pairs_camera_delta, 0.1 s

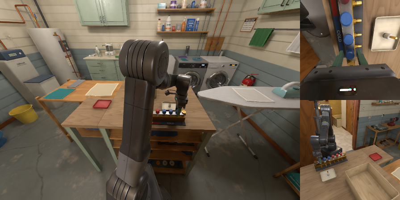R 191 80 692, 0 81 58, 5 -58 81, 40. Base. Camera 1415, 0 -81 -58

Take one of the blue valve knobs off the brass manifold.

position x=+0 y=+0 z=+0 rotation rx=+0.0 ry=+0.1 rz=-0.2 grip=-34 | base forward=+0 left=+0 turn_left=+0.0
